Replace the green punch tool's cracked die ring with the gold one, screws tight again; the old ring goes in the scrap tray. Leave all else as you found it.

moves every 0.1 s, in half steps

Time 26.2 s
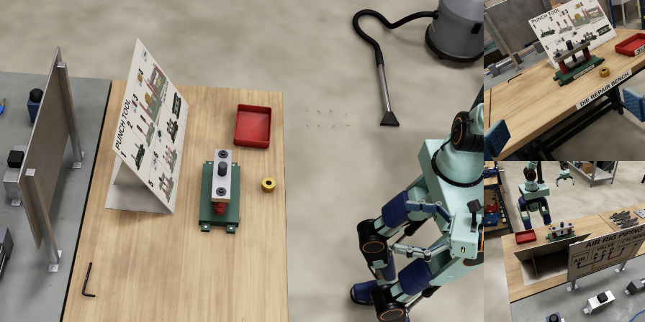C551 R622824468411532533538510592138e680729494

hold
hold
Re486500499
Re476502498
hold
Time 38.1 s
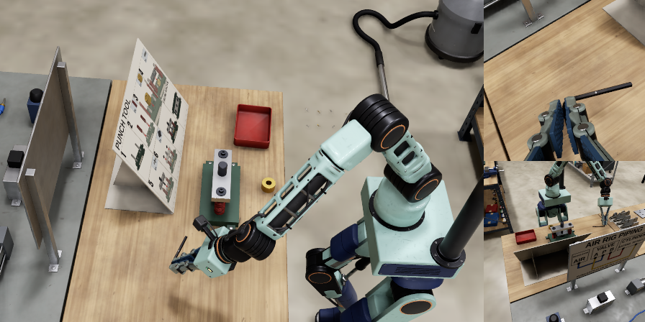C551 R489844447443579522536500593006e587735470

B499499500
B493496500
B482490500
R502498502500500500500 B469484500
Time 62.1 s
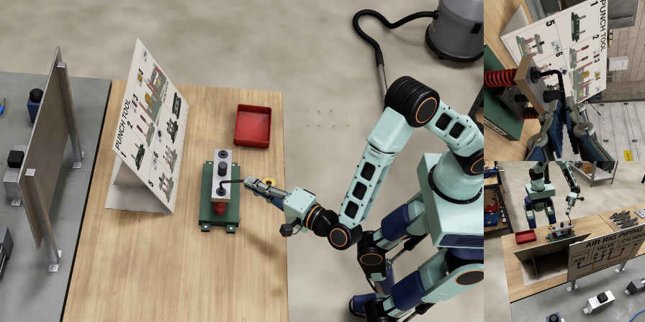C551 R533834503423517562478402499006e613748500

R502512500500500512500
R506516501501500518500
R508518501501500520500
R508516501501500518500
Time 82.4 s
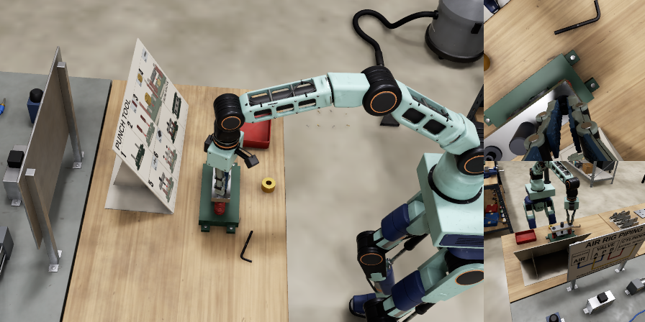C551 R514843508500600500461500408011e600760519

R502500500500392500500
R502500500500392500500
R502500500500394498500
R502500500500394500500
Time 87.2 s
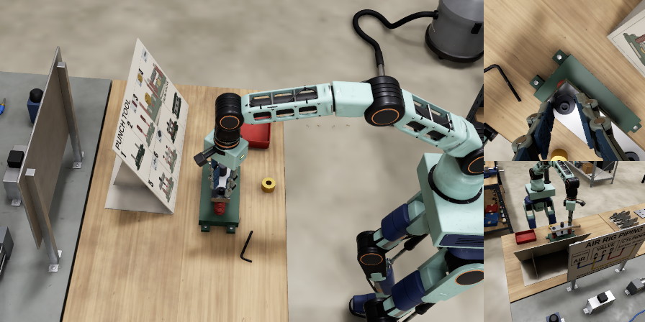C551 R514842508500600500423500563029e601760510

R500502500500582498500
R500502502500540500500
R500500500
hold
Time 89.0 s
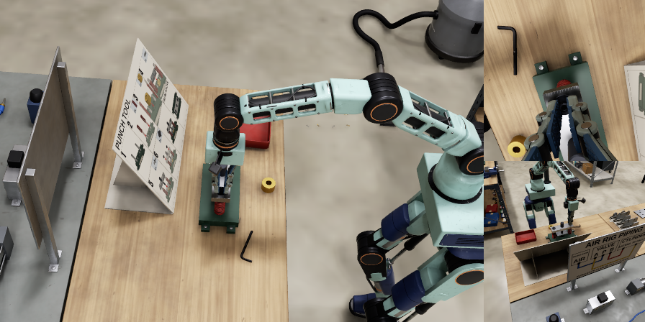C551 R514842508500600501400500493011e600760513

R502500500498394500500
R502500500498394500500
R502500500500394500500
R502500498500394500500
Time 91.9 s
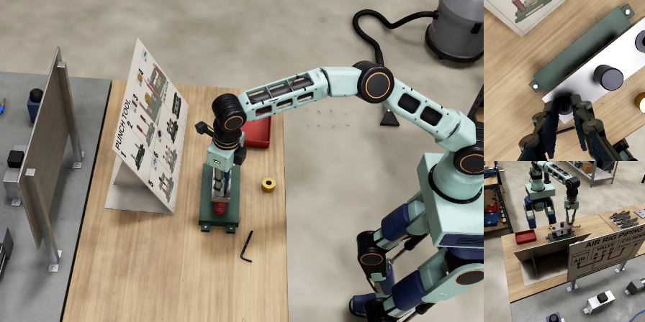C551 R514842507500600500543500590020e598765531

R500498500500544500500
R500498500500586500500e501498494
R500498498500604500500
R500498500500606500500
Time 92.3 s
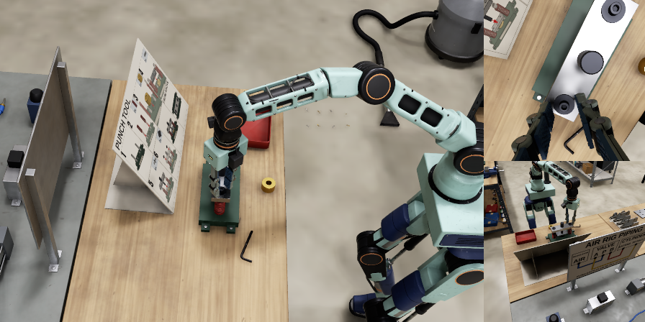C551 R514842507500600500583500556032e598764530

R500496500500606500500
R500498500500606500500
R500500500500606500500
R500500500500606500500
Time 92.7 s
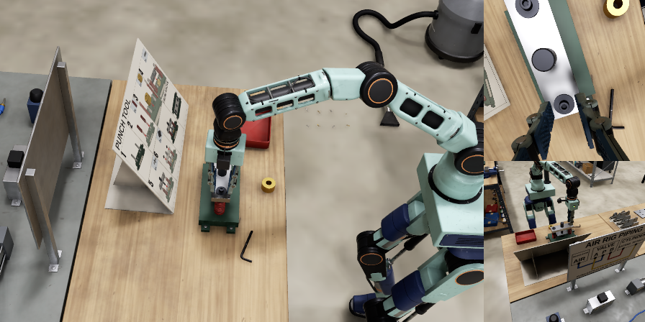C551 R514842507500600500599500490032e599762526

R500500500500608500500
R500500500500608500500
R500500500498606500500
R500500500498604500500
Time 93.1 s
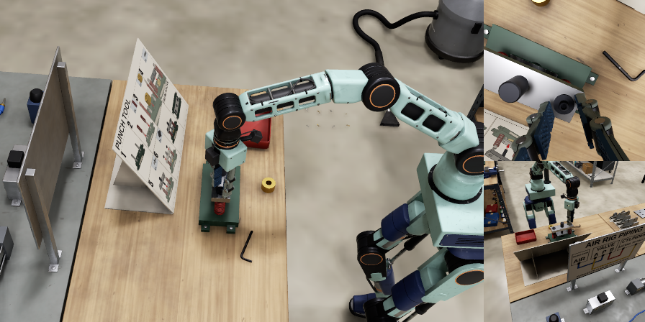C551 R514842507500600500553500415032e600761523

R500500500500606498500
R500500500500608498500
R500502500500606500500
R500500500500606500500
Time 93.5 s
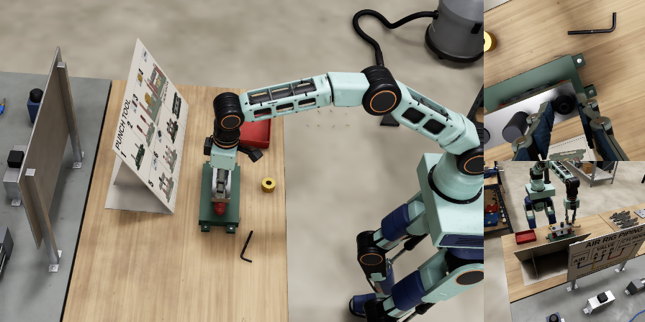C551 R514842508500600500475500403032e600760519

R500500498500606500500e500500490
R500500500500608500500
R500500502500606498500
R502500500500606498500
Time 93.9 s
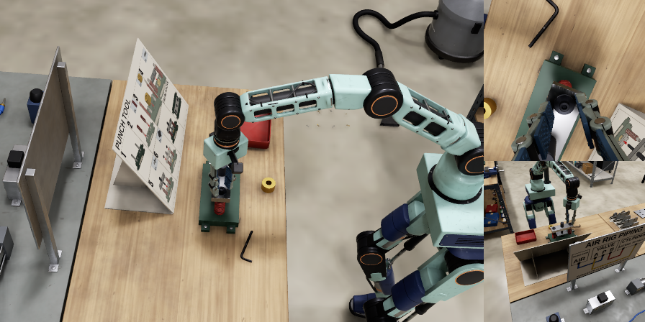C551 R514842508500600500413500450032e601760516

R500502500500606500500
R500500500500608500500
R500500500500608500500
R500502500500606500492
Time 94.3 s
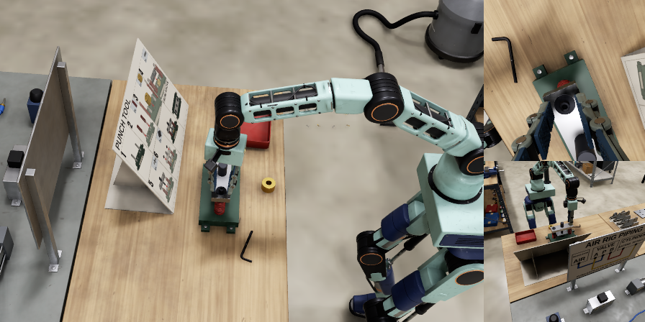C551 R514842508500600500404500528032e601760513

R500502500500606500500
R500502500500600498500
R500502498500562498500
R500500500500522500500
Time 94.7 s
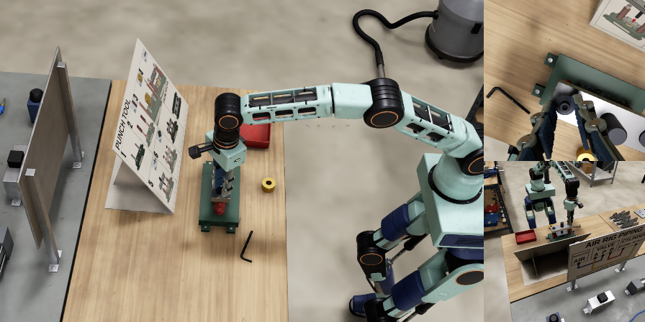C551 R514842508500600500442500581024e601761509

hold
R500500500500498500476
hold
hold
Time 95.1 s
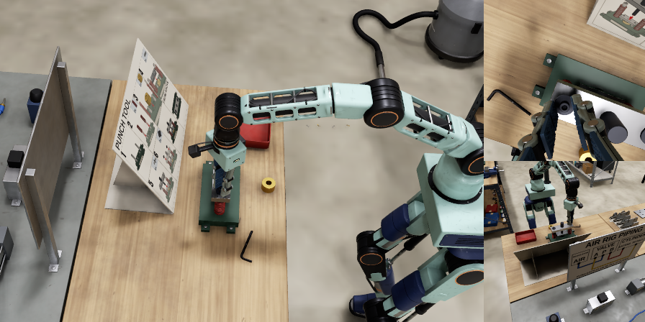C551 R514842508500600500443500582022e601761509

hold
hold
hold
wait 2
R500498500500456500500
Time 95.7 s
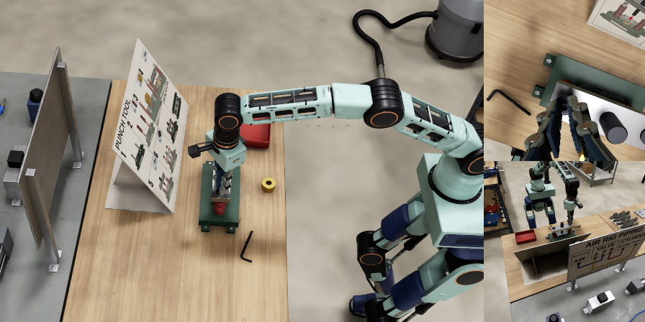C551 R514842508500600500443500582011e601761509

R500498500500412502500
R500498500500394502500
R500498500500392500500
R500498500500394500500
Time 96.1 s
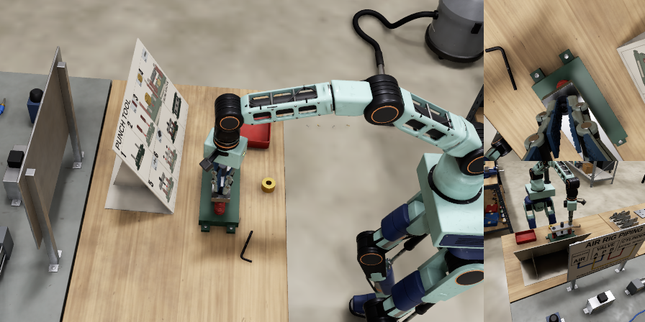C551 R514842508500600501406500533011e601760512

R502498500498394500500
R502498500500392500500
R502498500500392500500
R502498500500392500500
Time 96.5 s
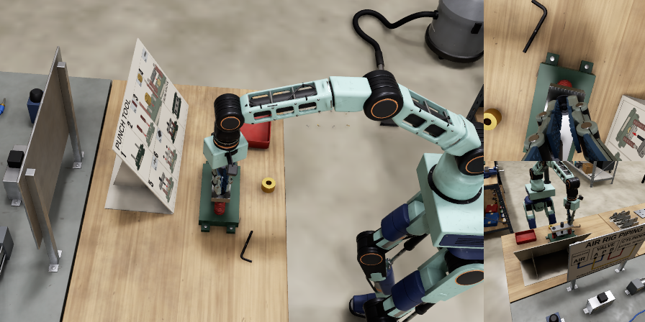C551 R514842508500600501415500447011e601760516

R502498500498392500500e496502525
R502498500500394500500
R502498500500392500500
R502498500500394500500
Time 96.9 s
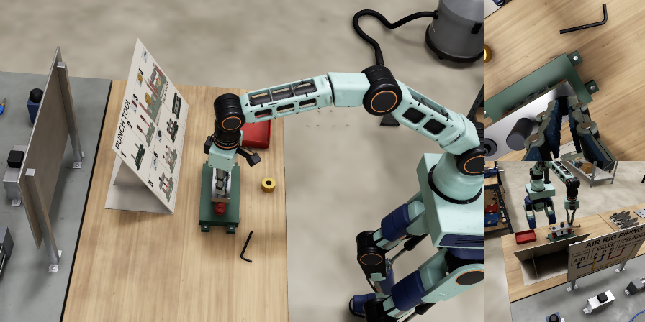C551 R514842508499600501480500402011e600760520

R502498500500392498500
R502498500500394498500
R502498500500392500500
R502498500498392500500
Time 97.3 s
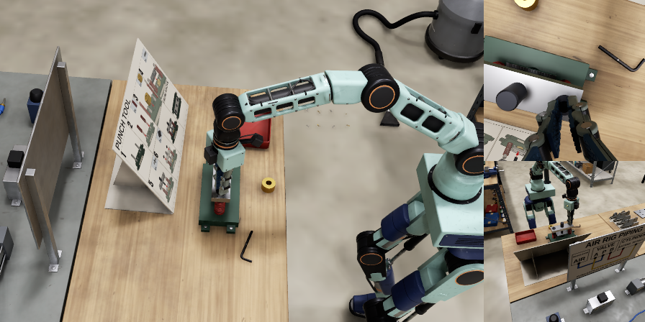C551 R514842508500600501558501418011e600761523

R502498500500394500500
R502498500500394500500
R502498500500394500500
R502498500500394500500
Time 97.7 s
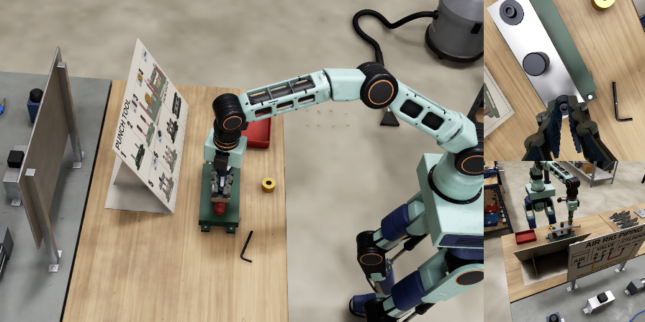C551 R514842508500600500599500484011e599762526

R502498498500392500500
R502498498500392498500e493514519
R502498498500394498500
R502498500498394500500
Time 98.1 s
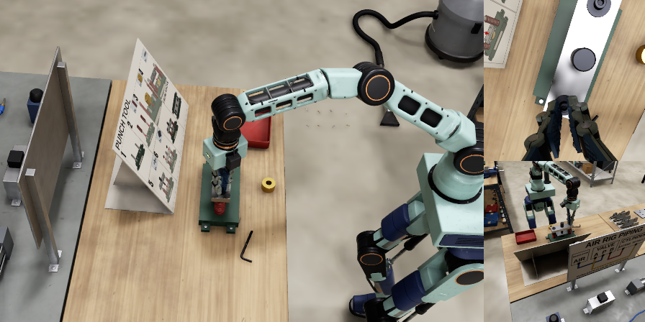C551 R513842507500600501580499560011e598765530

R502498500498400500500
R502498498498438500500
hold
R502498498500496500500
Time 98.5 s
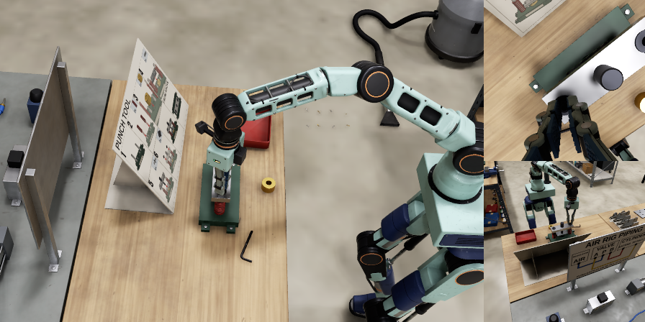C551 R513842507499600500543500590011e598765532

hold
hold
R502498498498502498510
R502498498500502498509
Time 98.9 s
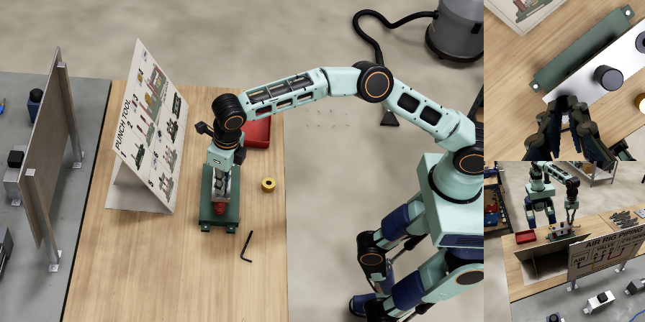C551 R514842507500600500542500591012e598765532

R500498498500500500500
hold
R500502502500508500512
R500500502500546500500
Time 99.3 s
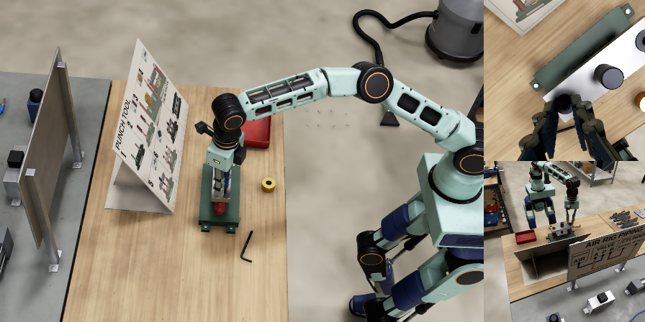C551 R514842507500600500543500590020e598765531

R500498500500586500500
R500498500500604500500
R500498500500606500500
R500498502500606500500
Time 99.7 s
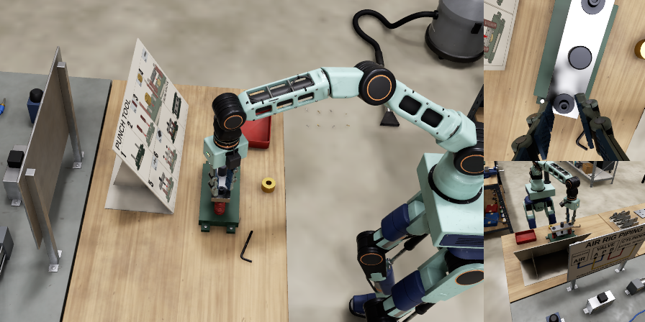C551 R514842507500600500592500539032e599763529

R500498500500606500500
R500500500500606500500
R500500500500608498500
R500500500500608498500
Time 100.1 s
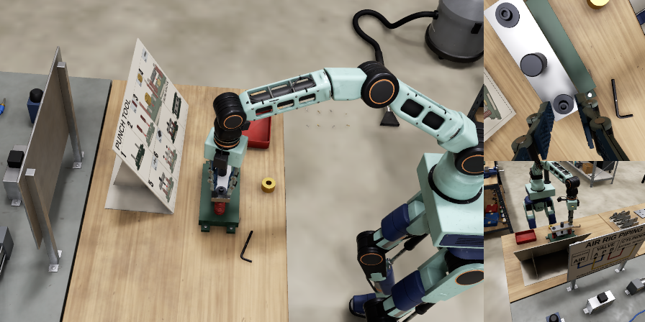C551 R514841507500600500592500460032e599762525

R500500500500606500500e500496490
R500500500502606500500
R500500502500608500500
R500500500500606500500
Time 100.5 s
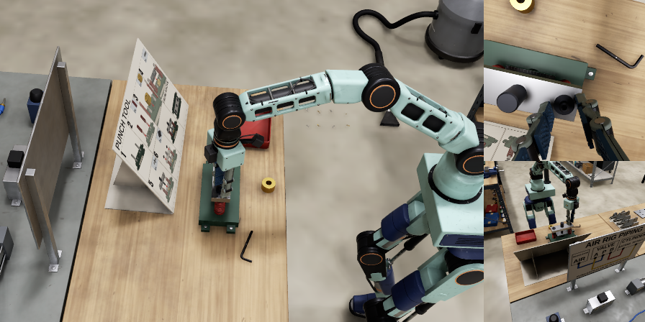C551 R514842507500600500535500406032e600761522

R500500500500608500500
R500500500500608500500
R500500500500606500500
R500500500500606498500
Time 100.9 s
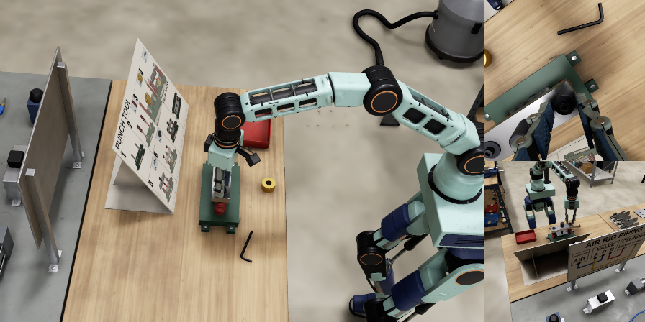C551 R514842507500600500457500410032e601760519

R500500500500606498500
R500500500500606500500
R500500500500606500500
R500500500500608500500
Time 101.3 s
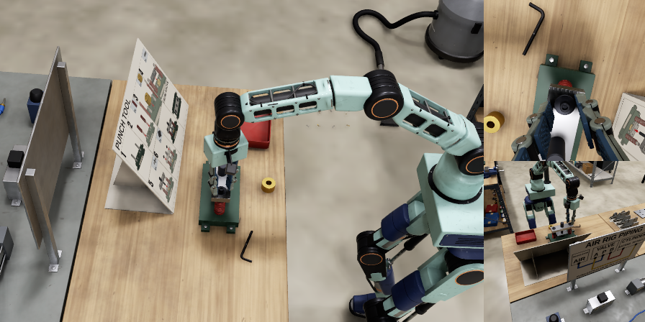C551 R514841507500600500405500469032e601760515

R498502502500606500500
R500500500500606500500
R500500500500608500492
R500502500500606498500e500502490
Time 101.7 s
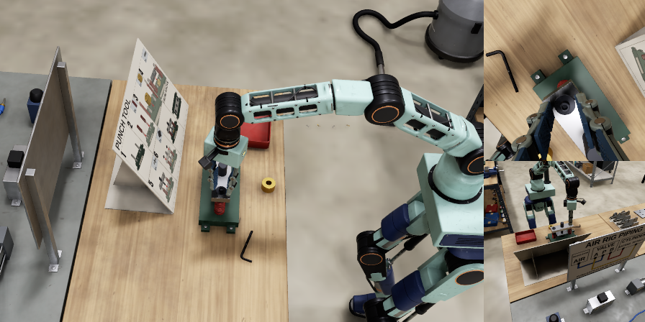C551 R514842508500600500412500547030e601760511

R500504500500600498500
R500502500500562500500
hold
R500498502502502500500
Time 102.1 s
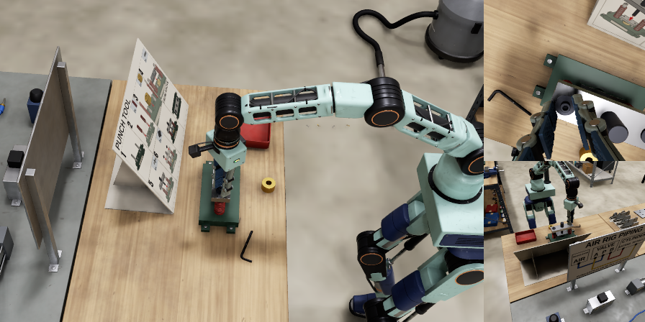C551 R514842507500600500443500582024e601760510

R500500502502500500476
R500502500500500500500
hold
hold
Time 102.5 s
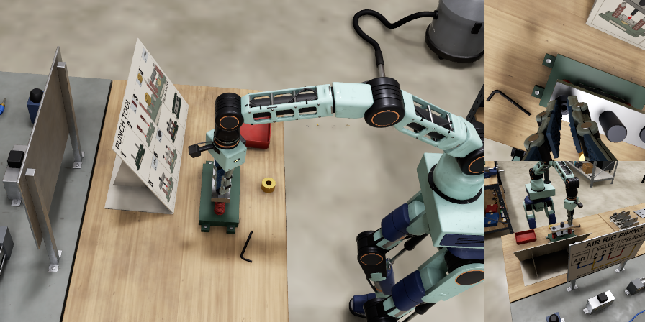C551 R514842508500600500443500582011e601760509

hold
hold
R500500500500454500500
R500500500500410500500
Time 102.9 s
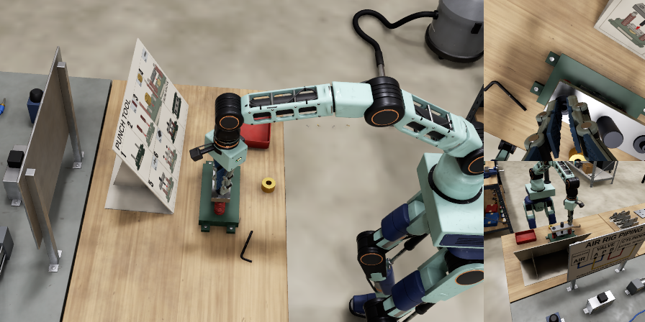C551 R514842508500600500426500567011e601760510

R500500500500394500500
R500500500500394500500
R500500500500394500500
R500500500498392500500
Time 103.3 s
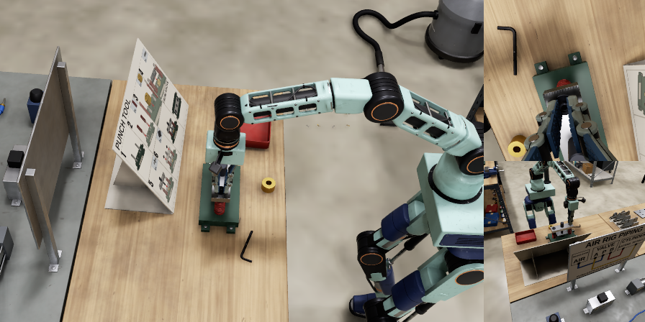C551 R514842508500600501400500494011e601760513

R502500500498394500500
R502500498500392500500
R502500498500392500500
R502500500500394500500
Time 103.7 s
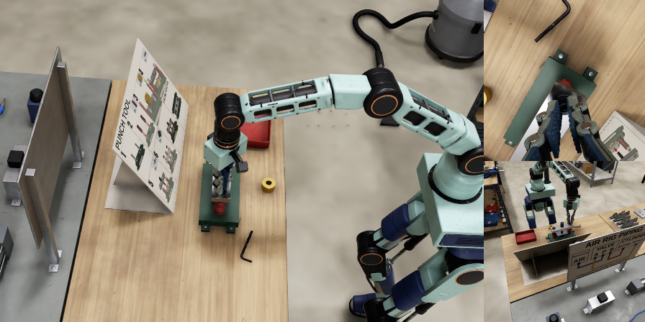C551 R514842508500600500436500423011e601760517

R502500500500394500500
R502500500500394500500
R502500500500392498500e494510523
R502500500500392498500
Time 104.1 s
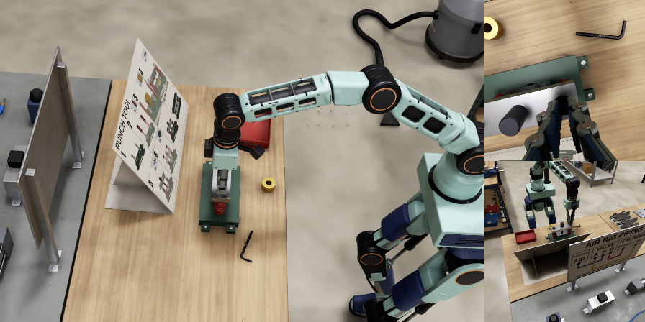C551 R513842508500600501511501401011e600760521

R502500500500392500500
R502500500500394500500
R502500500500392500500
R502500500500394498500
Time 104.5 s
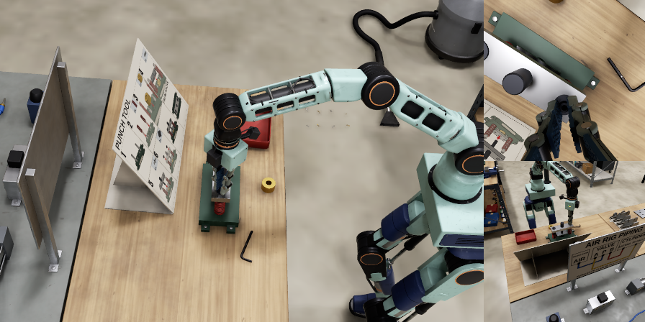C551 R513842507499600500579501439011e600761524

R502500500500394498500
R502500500500392500500
R502500500498392500500
R500500500500394500500
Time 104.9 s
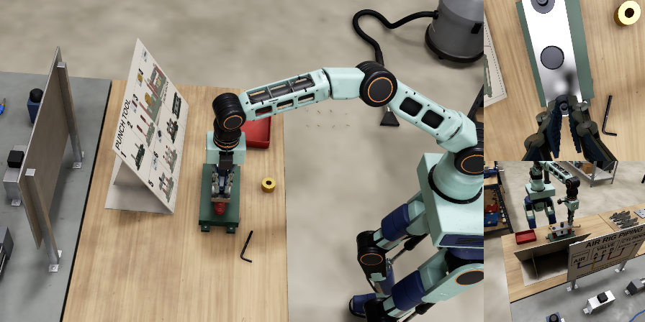C551 R513842507500600500599500514011e599763528

R500500500500392500500
R500500500500392500500
R500500500500394500500
R500500500500402500500
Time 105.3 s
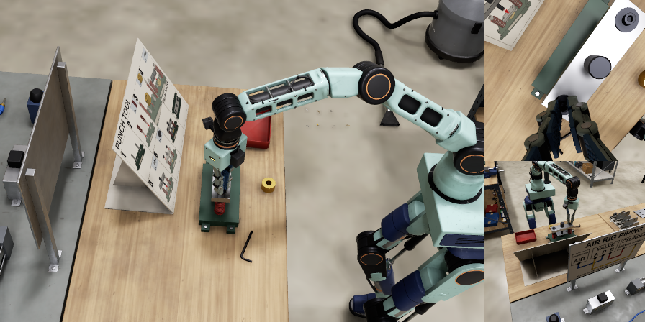C551 R514842507500600501566500575011e598764530

R500500500498438500500
R500500500498478500500
R500500498500496500500
hold
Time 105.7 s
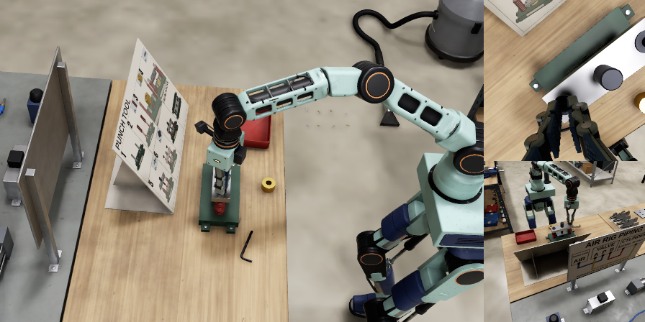C551 R514842507500600500543500591011e598765531

R500500500500500500510
R500500500500500500509
hold
hold
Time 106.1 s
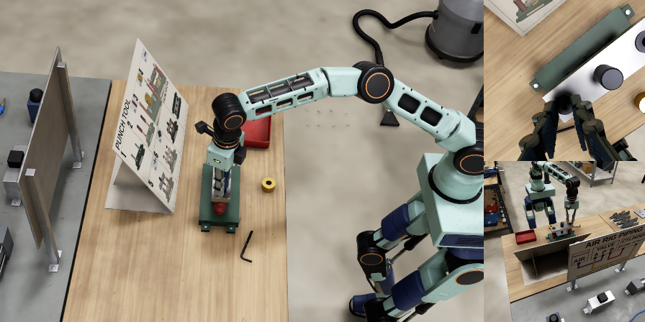C551 R514842507500600500542500591020e598765531

R500500500500508500512
R500500500500546500500e500502500
R500498500500584500500
R500498500500602500500
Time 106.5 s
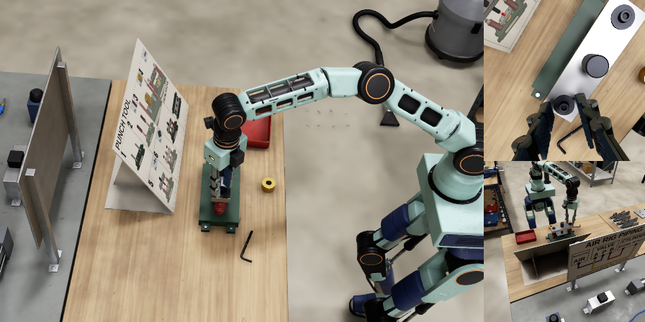C551 R514842507500600500576500565032e598765531

R500496498500608500500
R500498500500608498500
R500500500500608498500
R500500500500606500500
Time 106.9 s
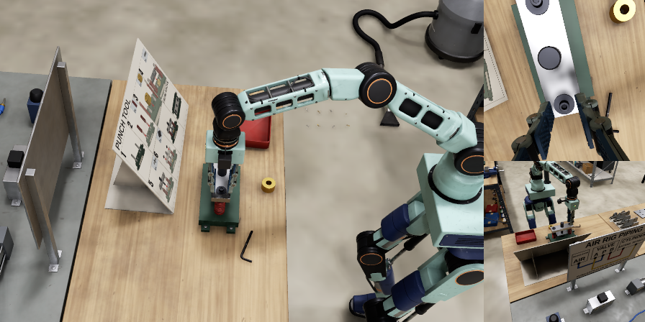C551 R513841507500600500599500489032e599763527

R502500500500606500500
R502500500500606500500
R500500500500606500500
R500500500500608500500
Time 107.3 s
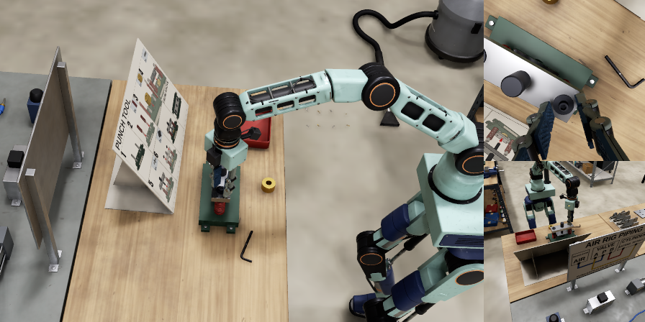C551 R514841507500600500561500421032e600761524

R500500502500608498500
R500500500500606498500
R498500500500606500500e500496490
R500498498500608500500
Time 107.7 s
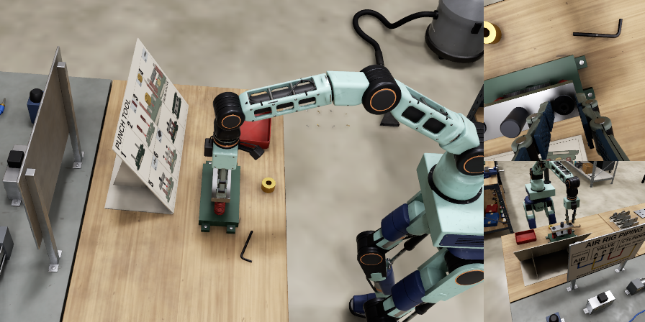C551 R514841507500600500485500401032e600761521

R500498500500606500500
R500500500500606500500
R500502500500606500500
R500500500500606498500
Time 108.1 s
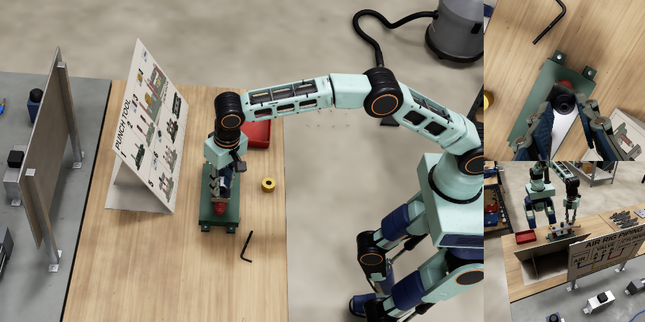C551 R514841508500600500419500442032e601760517

R500500500500606498500
R500500500500606500500
R500500500500606500500
R500500500500608500500
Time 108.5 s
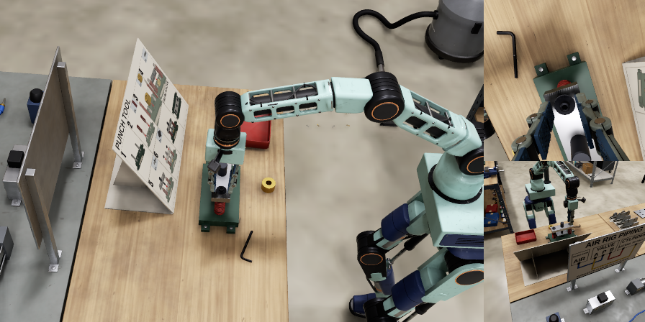C551 R514841508500600500402500518032e601760513

R500504500502606498492
R500502500500606498500
R500502500500600500500
R500500500500562500500
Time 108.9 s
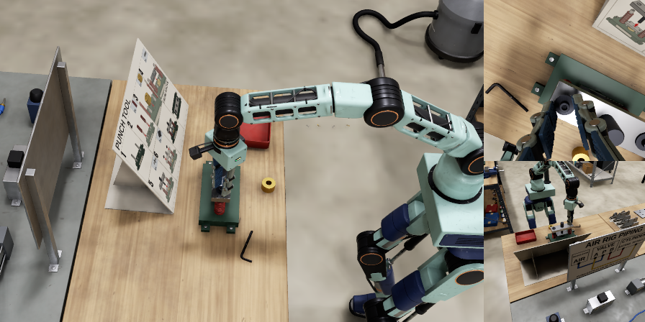C551 R514842508500600500436500576024e601760510

R500500500500522500500
hold
R500500500500500500476
hold
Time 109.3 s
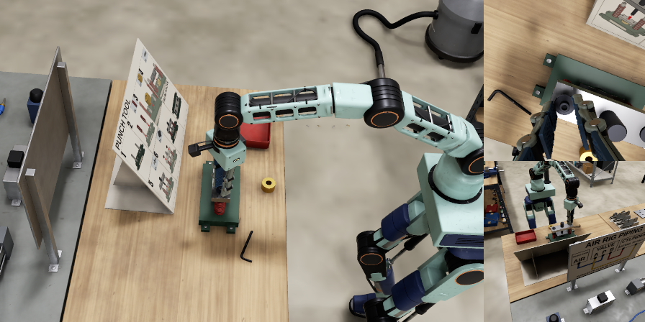C551 R514842508500600500444500583022e601760509

hold
hold
hold
hold
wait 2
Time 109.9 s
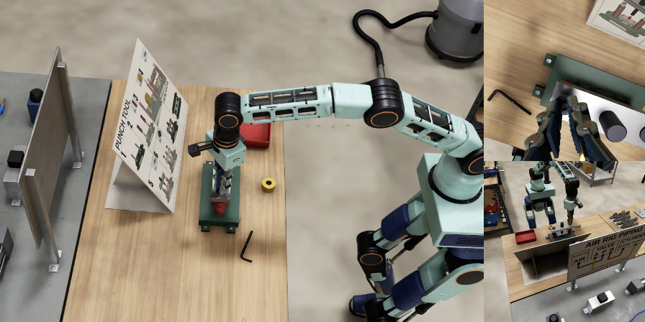C551 R514842508500600500444500583011e601760509

R500500500500456500500
R500500500500412502500
R500500500500398502500
R500500500500398500500e498500523
